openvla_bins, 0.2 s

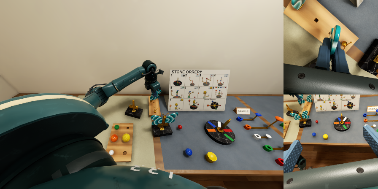R 472 110 -70, -14 -13 98, 98 -17 12, 110. L 85 2 639, 22 70 68, 43 56 -71, 5. Base. Head 39 39. Camera 544, 0 -78 -63

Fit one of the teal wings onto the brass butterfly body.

128 128 128 128 128 128 255 112 122 124 128 82 90 0 128 128 128 128 128
